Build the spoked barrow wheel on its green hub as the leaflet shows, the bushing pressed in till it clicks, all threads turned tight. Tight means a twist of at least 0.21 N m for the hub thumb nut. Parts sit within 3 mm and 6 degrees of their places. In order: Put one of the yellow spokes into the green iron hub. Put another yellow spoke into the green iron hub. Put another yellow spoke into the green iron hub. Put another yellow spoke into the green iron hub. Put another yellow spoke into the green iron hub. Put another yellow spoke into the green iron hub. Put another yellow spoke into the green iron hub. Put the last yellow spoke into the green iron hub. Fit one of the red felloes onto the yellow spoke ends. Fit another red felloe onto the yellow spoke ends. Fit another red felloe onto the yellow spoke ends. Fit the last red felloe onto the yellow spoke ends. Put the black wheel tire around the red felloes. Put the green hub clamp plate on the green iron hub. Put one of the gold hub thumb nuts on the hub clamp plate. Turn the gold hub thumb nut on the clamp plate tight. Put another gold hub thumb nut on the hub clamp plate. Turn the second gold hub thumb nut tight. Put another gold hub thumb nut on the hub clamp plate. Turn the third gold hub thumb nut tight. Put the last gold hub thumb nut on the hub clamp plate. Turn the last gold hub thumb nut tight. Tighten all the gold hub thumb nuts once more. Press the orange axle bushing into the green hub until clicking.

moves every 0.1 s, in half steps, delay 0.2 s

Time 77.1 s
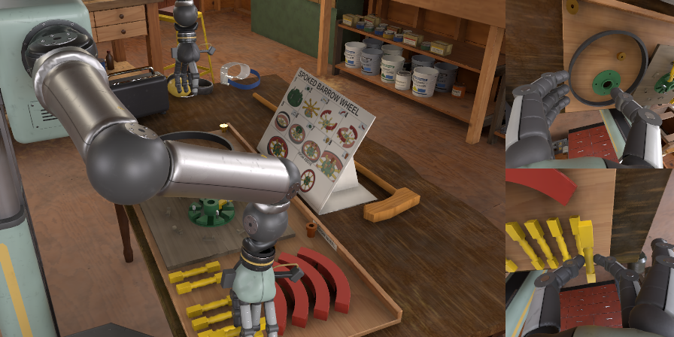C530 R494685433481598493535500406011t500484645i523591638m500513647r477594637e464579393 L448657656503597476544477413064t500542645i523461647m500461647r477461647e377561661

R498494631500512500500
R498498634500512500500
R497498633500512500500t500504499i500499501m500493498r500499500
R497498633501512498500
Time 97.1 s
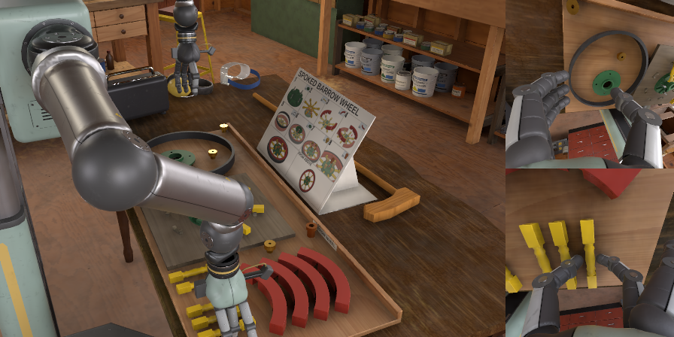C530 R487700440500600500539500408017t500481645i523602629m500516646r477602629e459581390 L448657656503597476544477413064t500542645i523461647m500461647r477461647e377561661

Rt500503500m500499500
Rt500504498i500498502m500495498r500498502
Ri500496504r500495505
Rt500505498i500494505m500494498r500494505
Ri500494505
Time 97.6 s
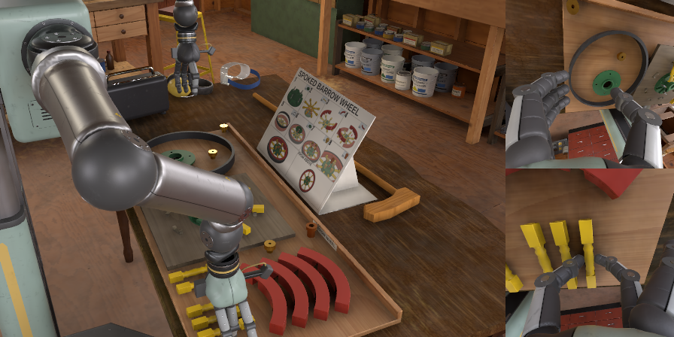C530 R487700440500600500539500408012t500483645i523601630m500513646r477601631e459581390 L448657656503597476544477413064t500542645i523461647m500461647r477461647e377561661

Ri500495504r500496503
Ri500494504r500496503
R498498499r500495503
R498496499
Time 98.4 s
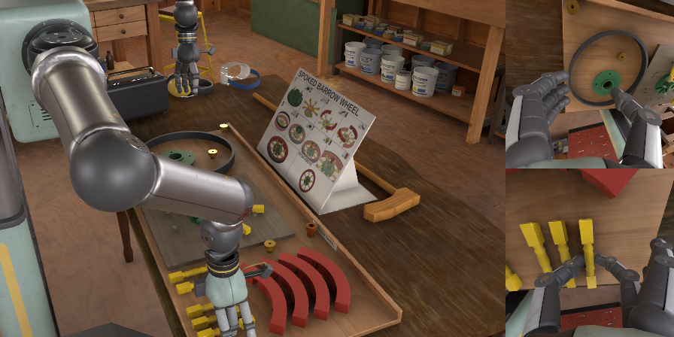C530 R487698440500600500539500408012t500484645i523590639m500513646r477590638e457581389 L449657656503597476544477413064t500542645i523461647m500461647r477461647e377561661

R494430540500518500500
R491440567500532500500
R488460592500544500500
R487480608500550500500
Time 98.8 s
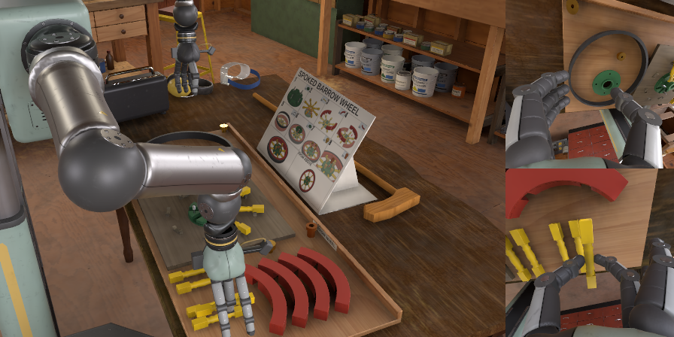C530 R485685449500600500525500403012t500484645i523589639m500513646r477589639e458580390 L448657656503597476544477413064t500542645i523461647m500461647r477461647e377561661

R486492620501556498500
R485498622501558498500
R485498622503558500500
R484498623503558500500
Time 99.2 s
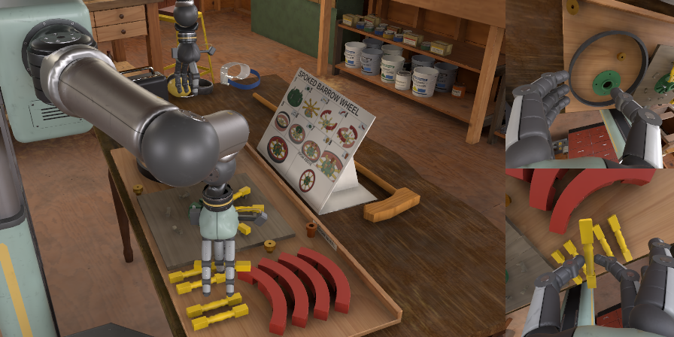C530 R483682474501600500486500401012t500484645i523589639m500513646r477589639e484580408 L449657656503597476544477413064t500542645i523461647m500461647r477461647e377561661

R484498623503558500500e585508643
R484498623503560500500e570494653
R485498622503558500500e552484655
R486498620503558500500e534482652
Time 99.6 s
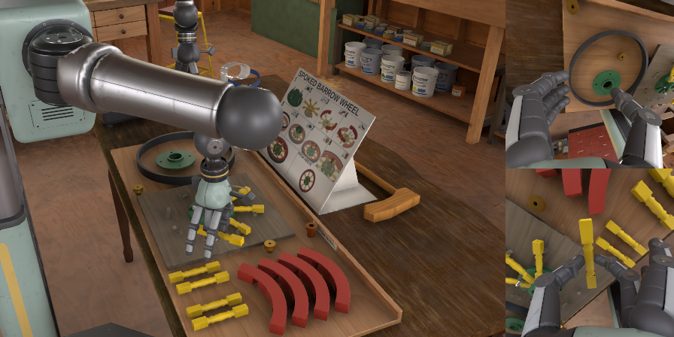C530 R479682502500600500445500417012t500484645i523589639m500513646r477589639e502581440 L448657656503597476544477413064t500542645i523461647m500461647r477461647e377561661

R485498622502558501500e520492644 Le506498499
R484498619502556501500e504486640
R485498622503558500500e493492635
R485502622502558497500
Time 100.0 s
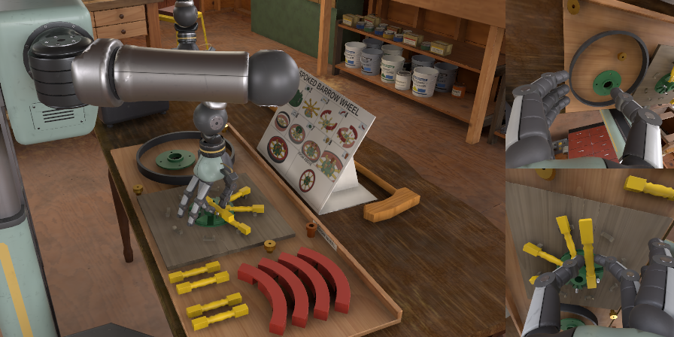C530 R475682529500600500415499447012t500484645i523589639m500513646r477589639e507578472 L449657656503597476544477413064t500542645i523461647m500461647r477461647e377561661

R484502619503556500500e475504617
R486512606503550500500e471502602
R490524586503542500500e471516582
R492534556503528500500
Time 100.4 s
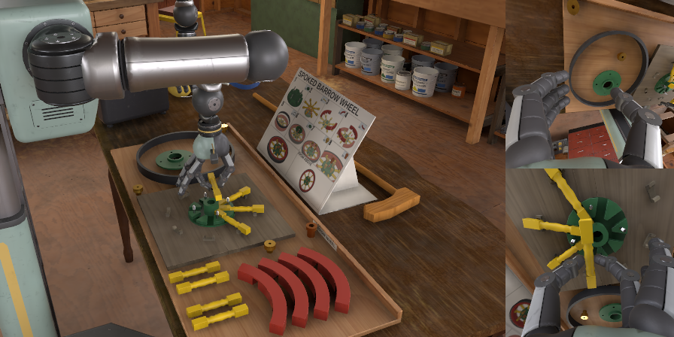C530 R472684555500600499401500486012t500484645i523589639m500513646r477589639e502578498 L448657656503597476544477413064t500542645i523461647m500461647r477461647e377561661

R496536529503516500500
R499526509
R499514502
R500504497
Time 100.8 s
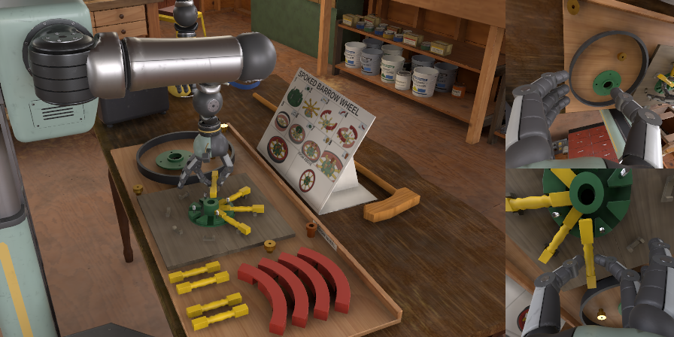C530 R471691564500600500400500500012t500484645i523589639m500513646r477589639e498584505 L448657656503597476544477413064t500542645i523461647m500461647r477461647e377561661

R498502496
hold
hold
hold
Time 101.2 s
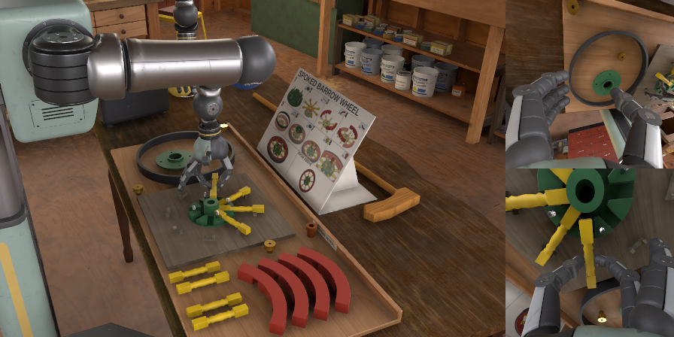C530 R471692564500600500400500500012t500484645i523589639m500513646r477589639e498585505 L448657656503597476544477413064t500542645i523461647m500461647r477461647e377561661

hold
hold
R501498496
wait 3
R495500494499500502500
R491502491
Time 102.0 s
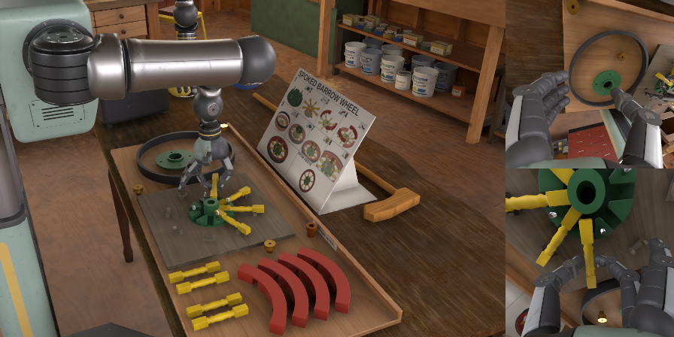C530 R471692564500600500400500500012t500484645i523589639m500513646r477589639e498585505 L448657656503597476544477413064t500542645i523461647m500461647r477461647e377561661

R493504493499500502500
R497504493
R499504494
R500506497
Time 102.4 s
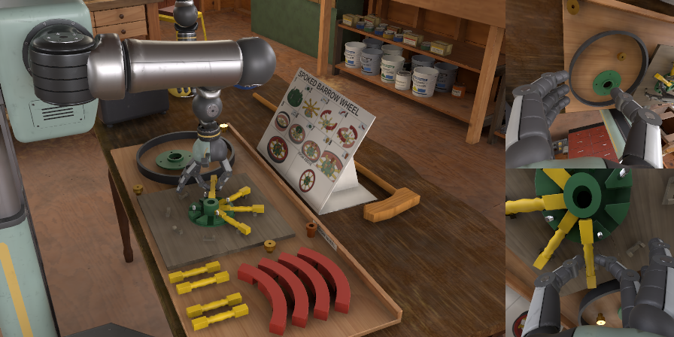C530 R470693562499600499400499500012t500484645i523589639m500513646r477589639e498585505 L448657656503597476544477413064t500542645i523461647m500461647r477461647e377561661

R500506497
R500504497
R500504497
R497504498
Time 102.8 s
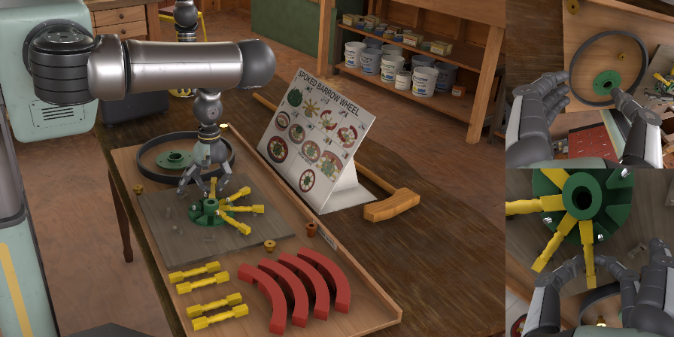C530 R470694562499600499400499500012t500484645i523589639m500513646r477589639e498586505 L448657656503597476544477413064t500542645i523461647m500461647r477461647e377561661

R498506496
R498508496
R499504494
R499500494
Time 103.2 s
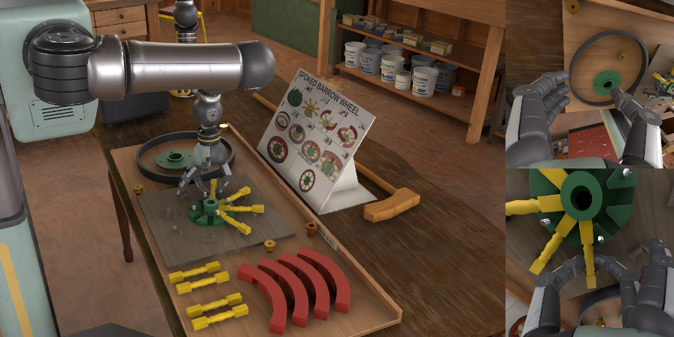C530 R470696562499600499400499500012t500484645i523589639m500513646r477589639e498587505 L448657656503597476544477413064t500542645i523461647m500461647r477461647e377561661

hold
Rt500503499m500493497
hold
Rm500494498r500501500
Rt500502500m500496499
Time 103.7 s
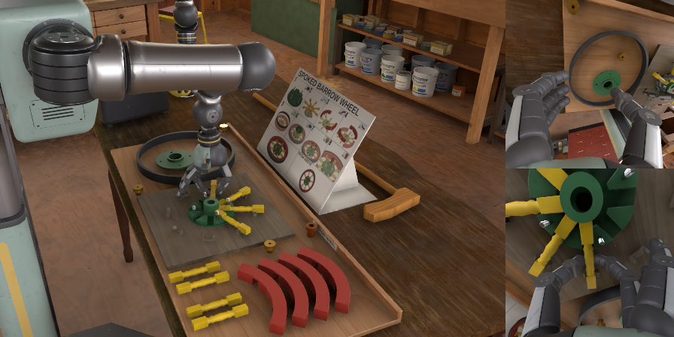C530 R470696562499600499400499500011t500484645i523589639m500513646r477589639e498588504 L448657656503597476544477413064t500542645i523461647m500461647r477461647e377561661

Rt500501500m500499500r500499500
R500496497t500500499m500501500r500499500
R500494497t500499500
R500492497m500501500
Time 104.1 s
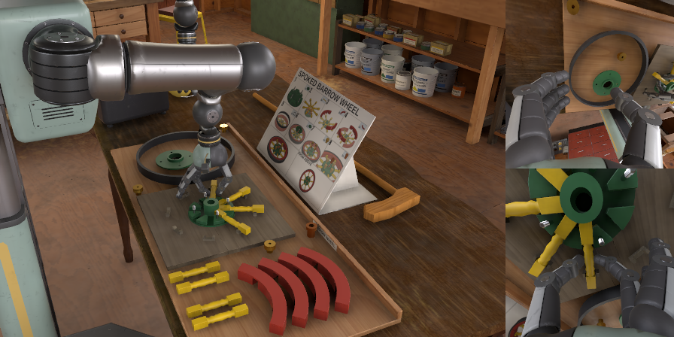C530 R470696562499600499400499500012t500483645i523589639m500513646r477589640e498587504 L448657656503597476544477413064t500542645i523461647m500461647r477461647e377561661

R498486499t500498500m500501500
R498480499t500497500i500504497m500504500r500504497
R500476497i500509494r500509494
R499472494i500510492r500510493
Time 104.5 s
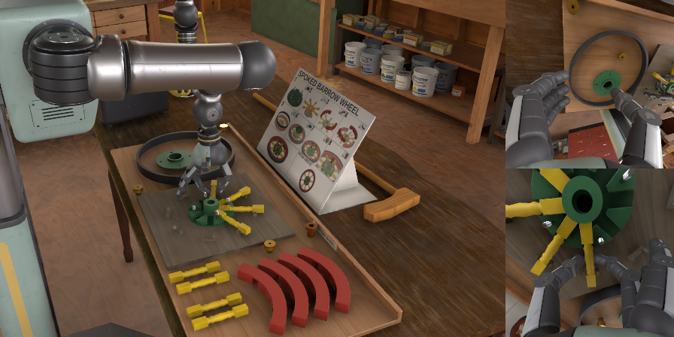C530 R470694562499600499400499500015t500482645i523589639m500515646r477589639e499586504 L448657656503597476544477413064t500542645i523461647m500461647r477461647e377561661

R500472486500494500500i500509493r500508494
R502476470500486500500r500506495
R504478442500474500500i500503498
R507482417500462500500e522468442
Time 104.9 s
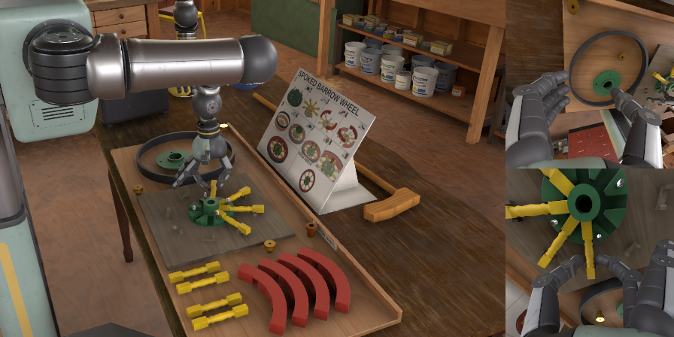C530 R470688560499600499400499497020t500480645i523598633m500518646r477599632e500582501 L448657656503597476544477413064t500542645i523461647m500461647r477461647e377561661

R510490399499450502500i500504496e523472423
R511496385499444502500i500503497r500501499e523478409
R511498380499442502500
R510498382500442500500
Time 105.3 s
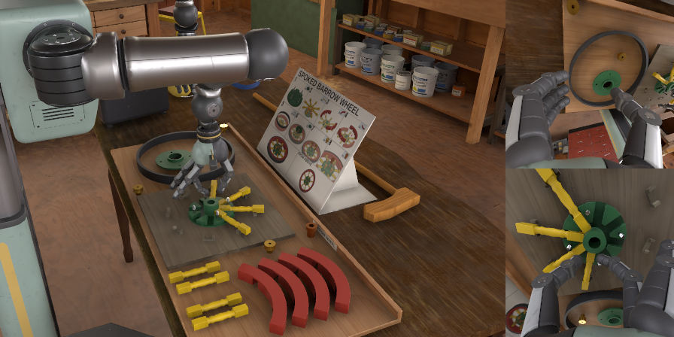C530 R472686541499600499406499465020t500480645i523601631m500518646r477602630e506576484 L448657656503597476544477413064t500542645i523461647m500461647r477461647e377561661

R510500382498440499500
R510500382497440500500
R511498385499442502500e483508365
R509498384499442502500e467528346
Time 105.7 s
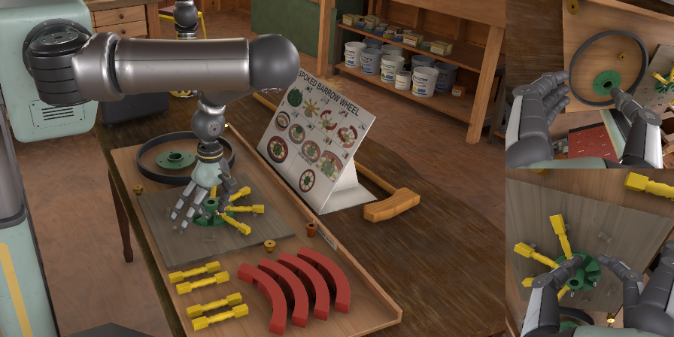C530 R475686516500600500430500428020t500480645i523602629m500518646r477602629e507573459 L448657656503597476544477413064t500542645i523461647m500461647r477461647e377561661

R510500382499442502500e448526345
R510500382500440500500e430522350
R509500384498440499500 Le506498499
R511498385498442499500e399508369 Le510490500
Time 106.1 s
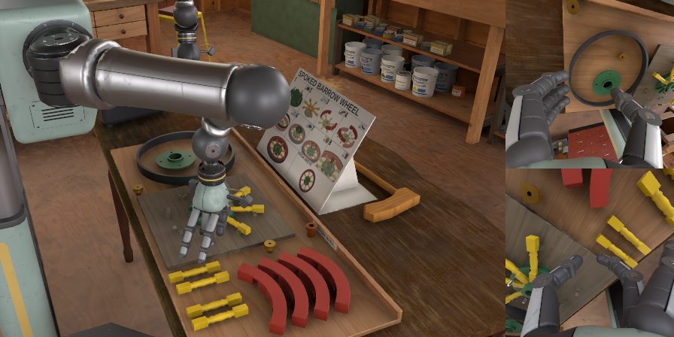C530 R479685490499600500467500405020t500480645i523602629m500518646r477602629e496578424 L449657656503597476544477413064t500542645i523461647m500461647r477461647e376562661

R511500388500442500500e382514377
R508508385497442500500
R509512401498448499500
R508522420500458500500
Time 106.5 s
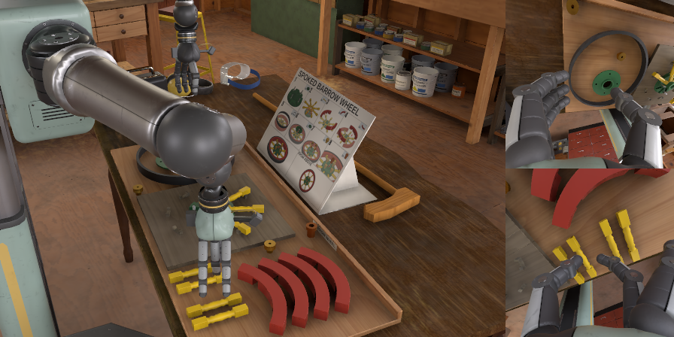C530 R481686465500600500511500401020t500480645i523602629m500518646r477602629e471580397 L448657656503597476544477413064t500542645i523461647m500461647r477461647e377561661

R504528446499472502500
R502526472498484499500
R503518490
R500508497500498500500
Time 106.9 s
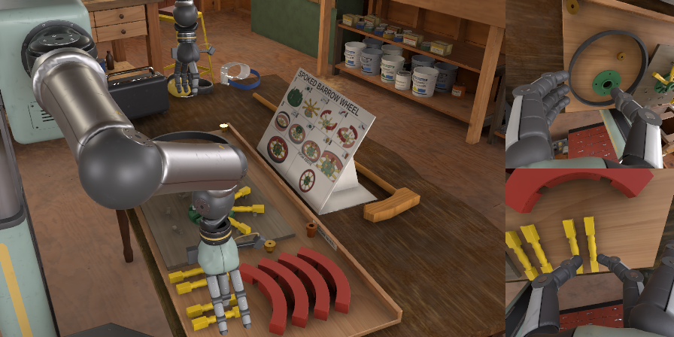C530 R483691449500600500537500407020t500480645i523602629m500518646r477602629e460581390 L448657656503597476544477413064t500542645i523461647m500461647r477461647e377561661

R497500500
hold
hold
hold
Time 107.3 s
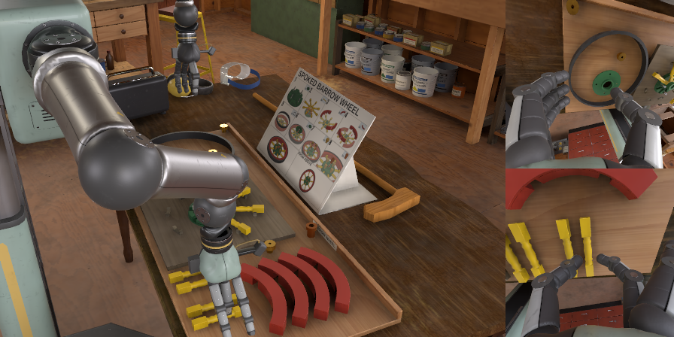C530 R483692448500600500539500408020t500480645i523602629m500518646r477602629e460581390 L449657656503597476544477413064t500542645i523461647m500461647r477461647e377561661

hold
hold
hold
R497500500
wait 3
R499516502
